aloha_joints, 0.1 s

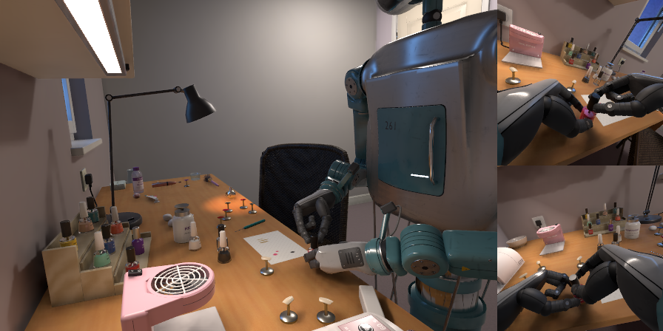R joints -8 16 -37 126 -16 -43 84, 377 -8 60, 27 74 -61, 94 -33 1, 4, tips 11 34 122, 17 60 126, 7 45 63. L joints 0 26 -36 109 42 -20 43, 377 7 20, 0 -88 -47, -100 1 0, 9, tips 17 -30 124, 16 -64 125, 7 -45 63. Torso joints 265. Camera 668 566 339, -25 -95 -17, -96 26 -5
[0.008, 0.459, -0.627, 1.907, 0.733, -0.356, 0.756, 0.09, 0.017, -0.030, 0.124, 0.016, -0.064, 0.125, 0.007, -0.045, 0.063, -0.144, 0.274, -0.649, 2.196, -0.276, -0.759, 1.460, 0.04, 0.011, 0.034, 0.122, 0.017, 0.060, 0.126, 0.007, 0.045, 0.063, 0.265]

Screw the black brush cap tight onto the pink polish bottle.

[0.003, 0.450, -0.622, 1.908, 0.724, -0.358, 0.758, 0.00, 0.023, -0.064, 0.109, 0.022, -0.028, 0.107, 0.007, -0.045, 0.063, -0.013, 0.420, -0.697, 2.174, -0.046, -0.717, 1.404, 0.06, 0.011, 0.031, 0.122, 0.016, 0.060, 0.125, 0.007, 0.044, 0.063, 0.265]
